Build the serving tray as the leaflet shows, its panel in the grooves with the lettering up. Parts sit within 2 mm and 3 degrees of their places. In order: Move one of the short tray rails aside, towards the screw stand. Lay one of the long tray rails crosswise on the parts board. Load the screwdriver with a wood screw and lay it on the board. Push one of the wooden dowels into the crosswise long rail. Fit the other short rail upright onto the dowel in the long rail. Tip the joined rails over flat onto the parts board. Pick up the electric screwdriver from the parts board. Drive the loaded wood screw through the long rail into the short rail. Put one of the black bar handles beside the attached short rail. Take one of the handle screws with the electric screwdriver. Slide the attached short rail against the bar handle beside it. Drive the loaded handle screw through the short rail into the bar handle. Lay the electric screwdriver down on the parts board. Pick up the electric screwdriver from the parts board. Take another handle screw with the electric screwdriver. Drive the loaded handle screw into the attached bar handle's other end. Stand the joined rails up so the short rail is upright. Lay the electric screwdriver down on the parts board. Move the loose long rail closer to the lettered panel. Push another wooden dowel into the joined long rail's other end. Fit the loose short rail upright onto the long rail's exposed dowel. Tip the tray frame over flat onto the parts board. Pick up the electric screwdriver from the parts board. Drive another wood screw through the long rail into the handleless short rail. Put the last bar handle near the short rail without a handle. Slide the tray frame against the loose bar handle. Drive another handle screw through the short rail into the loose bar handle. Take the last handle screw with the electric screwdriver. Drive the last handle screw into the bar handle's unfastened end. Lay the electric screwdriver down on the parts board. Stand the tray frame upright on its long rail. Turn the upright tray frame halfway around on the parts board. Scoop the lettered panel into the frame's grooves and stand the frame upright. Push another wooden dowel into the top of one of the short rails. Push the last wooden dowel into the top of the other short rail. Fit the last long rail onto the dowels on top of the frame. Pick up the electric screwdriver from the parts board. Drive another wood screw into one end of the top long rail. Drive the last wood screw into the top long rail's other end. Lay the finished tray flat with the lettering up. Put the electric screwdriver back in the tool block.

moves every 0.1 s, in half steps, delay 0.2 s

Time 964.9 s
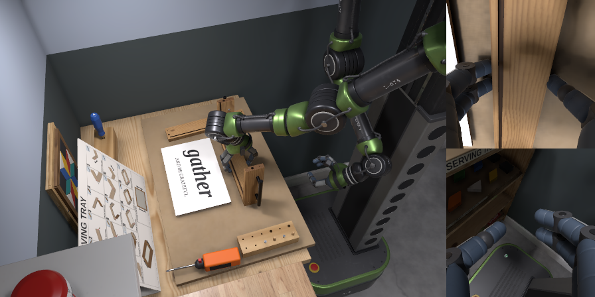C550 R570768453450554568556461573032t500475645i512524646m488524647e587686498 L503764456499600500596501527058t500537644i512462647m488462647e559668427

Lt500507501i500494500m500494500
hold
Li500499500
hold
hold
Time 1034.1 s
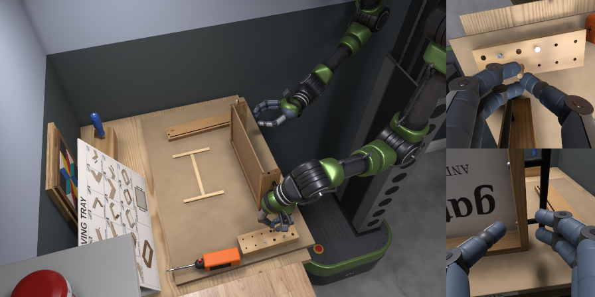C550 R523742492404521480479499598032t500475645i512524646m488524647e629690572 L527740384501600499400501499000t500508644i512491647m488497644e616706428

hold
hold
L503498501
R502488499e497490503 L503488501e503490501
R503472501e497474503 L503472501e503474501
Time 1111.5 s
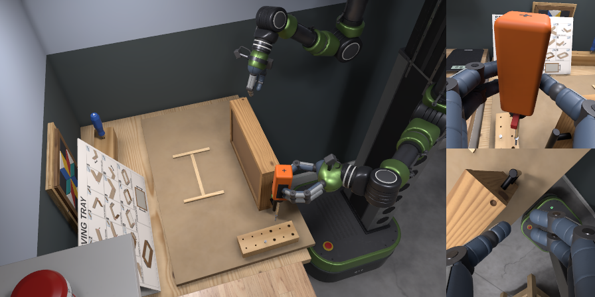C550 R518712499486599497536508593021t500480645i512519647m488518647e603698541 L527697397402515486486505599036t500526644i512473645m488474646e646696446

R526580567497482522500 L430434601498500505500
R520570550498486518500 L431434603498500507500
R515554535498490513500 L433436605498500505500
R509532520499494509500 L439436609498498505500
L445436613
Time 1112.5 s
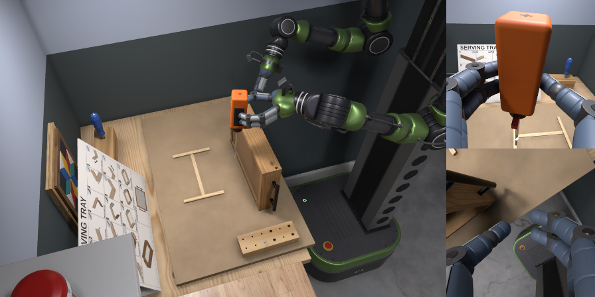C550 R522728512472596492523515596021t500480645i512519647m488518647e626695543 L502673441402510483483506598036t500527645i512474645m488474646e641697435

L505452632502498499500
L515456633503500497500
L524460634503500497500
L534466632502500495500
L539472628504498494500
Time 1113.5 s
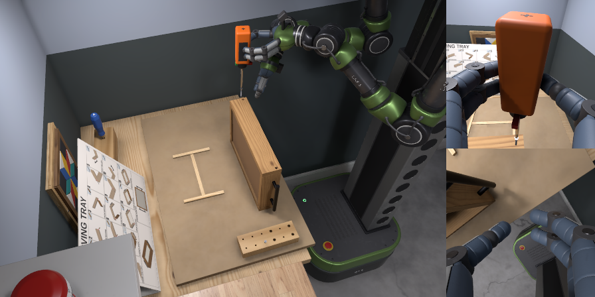C550 R522728512472596492523515596021t500480645i512519647m488518647e626695543 L510662489403516480481503598036t500527645i512474645m488474645e628697439

hold
hold
hold
hold
hold
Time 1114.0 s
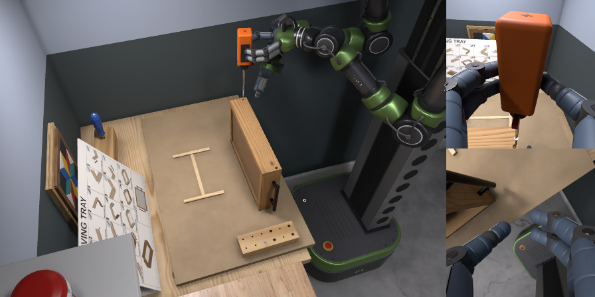C550 R522728512472596492523515596021t500480645i512519647m488518647e626695543 L510666490403516481481503598036t500527645i512474645m488474645e629697438

hold
R502498499 L503496497
R502496499
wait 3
L504504499
L503508497
L502510495
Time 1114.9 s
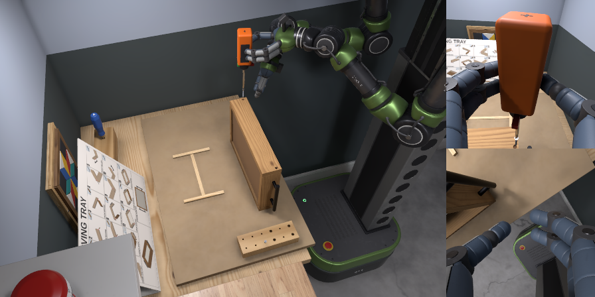C550 R522727512472596492523515596021t500480645i512519647m488518647e626695543 L510666490403516481481503598036t500527645i512474645m488474645e629697438

L503504497
hold
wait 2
L504500501
L504504499
L504508499
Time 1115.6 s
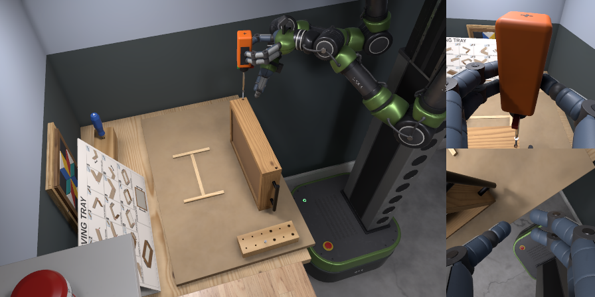C550 R522727512472596492523515596021t500480645i512519647m488518647e626695543 L510668489403516481481503598036t500527645i512474645m488474645e630697438

L504508499
L504508499
L504508501
L504510501
L504512501
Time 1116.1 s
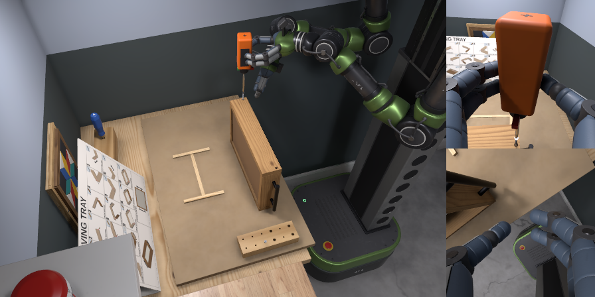C550 R522727512472596492523515596021t500480645i512519647m488518647e626695543 L510670489403516481481503598036t500527645i512474645m488474645e631697437

L504512499
L504512499
L504510499500500500500
L504510499
L504510499
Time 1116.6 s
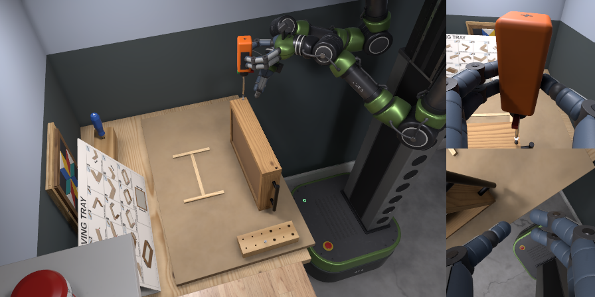C550 R522727512472596492523515596021t500480645i512519647m488518647e626695543 L510673489403516481481503598036t500527645i512474645m488474645e632697436

L502512499
L502498499
L503496501
hold
hold
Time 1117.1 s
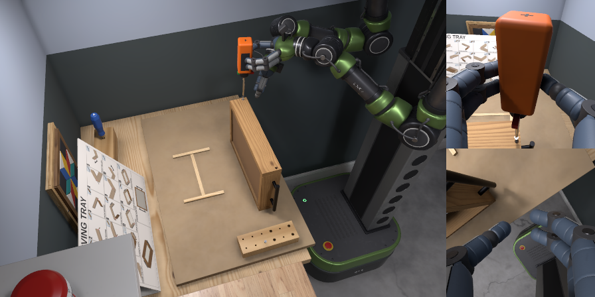C550 R523727512472596492523515596021t500480645i512519647m488518647e626695543 L510673489403516481481503598036t500527645i512474645m488474645e632697436

hold
hold
hold
L504498499
L502502499
L502508499
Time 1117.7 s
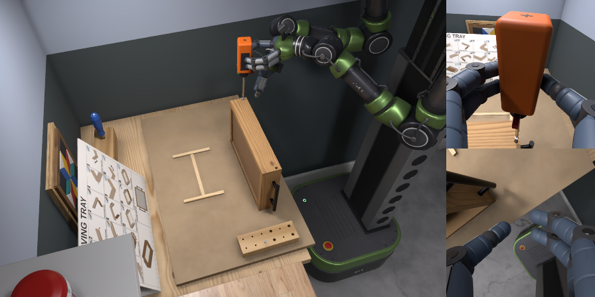C550 R522727512472596492523515596021t500480645i512519647m488518647e626695543 L510673489403516481481503598036t500527645i512474645m488474645e632697436

L504514499
L504518499
L504520499
L501522497
L499522498
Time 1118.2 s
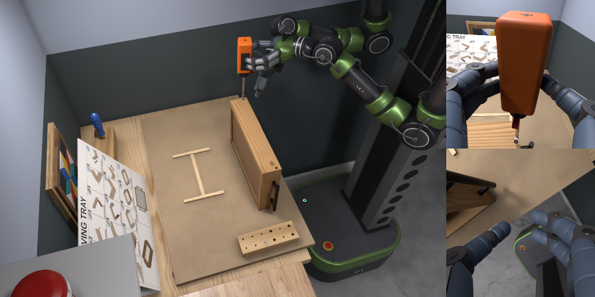C550 R523727512472596492523515596021t500480645i512519647m488518647e626695543 L511673489403515481481503598036t500527645i512474645m488475645e633697436

L497522499
L497522499t500462480i500528490m500528489
hold
L497522499
hold
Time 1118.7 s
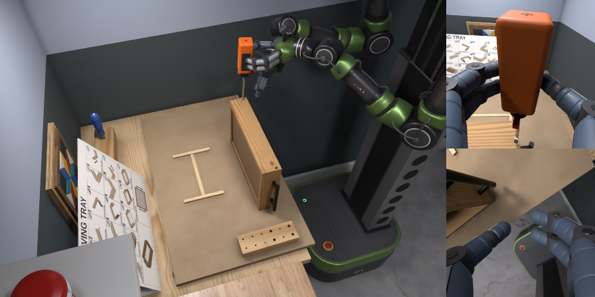C550 R523727512472596492523515596021t500480645i512519647m488518647e626695543 L511674489403514480481502598036t500527645i512474645m488475645e633697436

L499522498
L499522498
hold
hold
L500522500
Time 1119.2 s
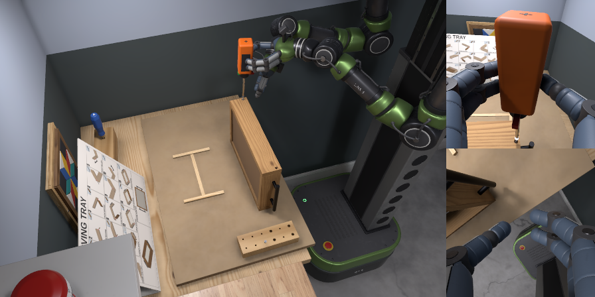C550 R523727512472596492523515596021t500480645i512519647m488518647e626695543 L511674489403514480480502598036t500527645i512474645m488474645e633698436

hold
L500522500
L499522498
L499522498
L499524498
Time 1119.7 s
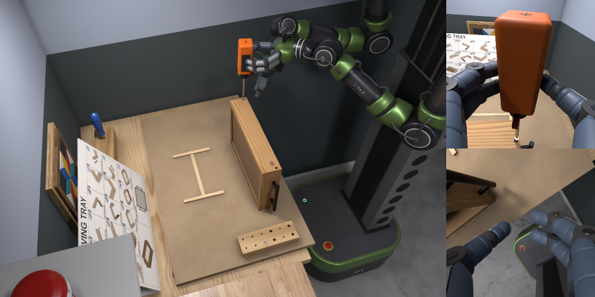C550 R523727512472596492523515596021t500480645i512519647m488518647e626695543 L511675489403514480480502598036t500527645i512474645m488474645e633698435

hold
hold
hold
L497524499
hold
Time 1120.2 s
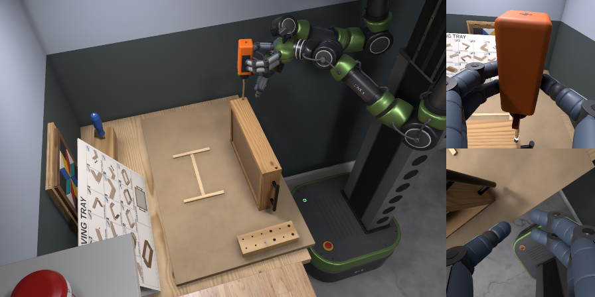C550 R523727512472596492523515596021t500480645i512519647m488518647e626695543 L511675489403514480480502598036t500527645i512474645m488474645e633698435

L499524498
hold
L500524500
hold
hold
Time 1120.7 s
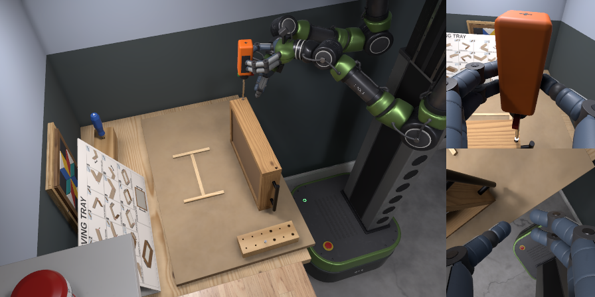C550 R523727512472596492523515596021t500480645i512519647m488518647e626695543 L511675489403514480480502598036t500527645i512474645m488474645e633698435

L499524498
L499524498
hold
hold
L499524498
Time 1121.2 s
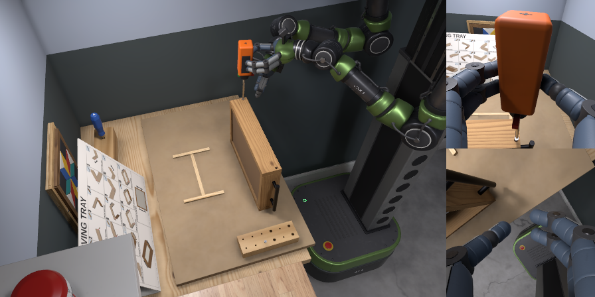C550 R523727512472596492523515596021t500480645i512519647m488518647e626695543 L511676489403514480480502598036t500527645i512474645m488474645e633698435

hold
L499524498
hold
L500524500
hold
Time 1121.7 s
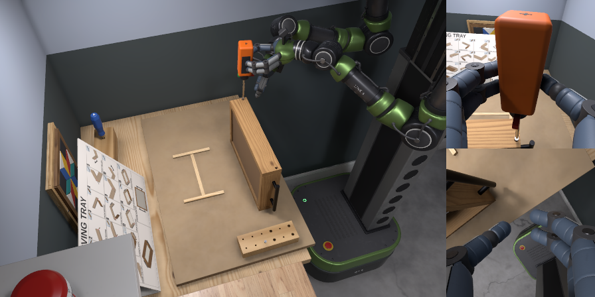C550 R523727512472596492523515596021t500480645i512519647m488518647e626695543 L511676489403514480480502598036t500527645i512474645m488474645e633698435

L498524501
hold
L497524499
L499524498
hold
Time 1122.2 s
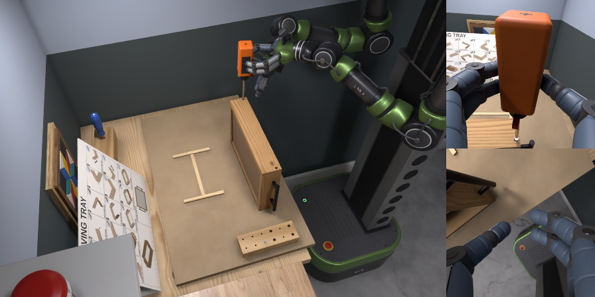C550 R523727512472596492523515596021t500480645i512519647m488518647e626695543 L511676489403514480480502598036t500527645i512474645m488474645e633698435

hold
L500524500
hold
L500524500
L499524498
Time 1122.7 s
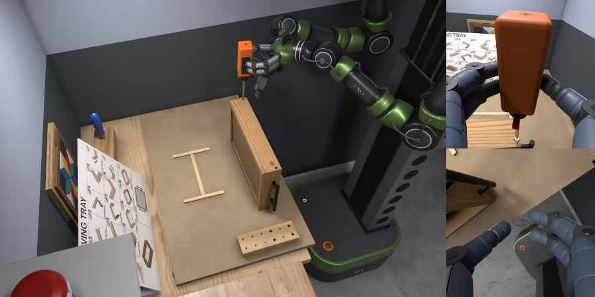C550 R523727512472596492523515596021t500480645i512519647m488518647e626695543 L511677489403514480480502598036t500527645i512474645m488474645e633698435

hold
L499524498
hold
hold
L500526500
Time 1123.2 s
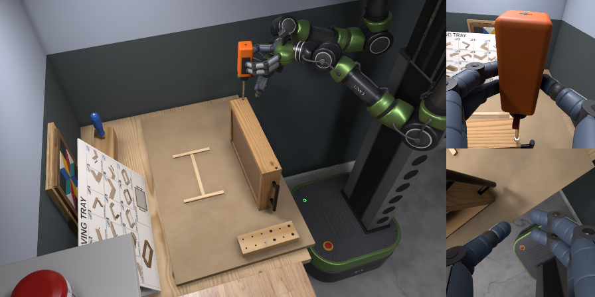C550 R523727512472596492523515596021t500480645i512519647m488518647e626695543 L511677489403514480480502598036t500527645i512474645m488474645e634698435

hold
L500524500
hold
hold
hold
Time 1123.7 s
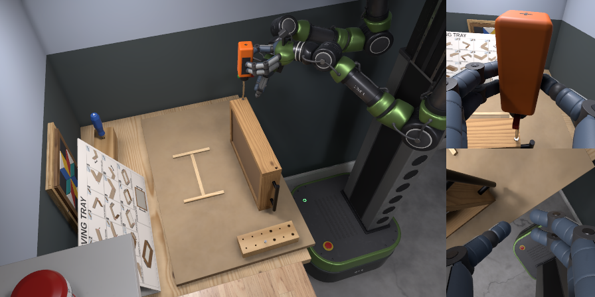C550 R523727512472596492523515596021t500480645i512519647m488518647e626695543 L511677489403514479480502598035t500527645i512474645m488474645e634698435

hold
hold
L499524498
hold
hold
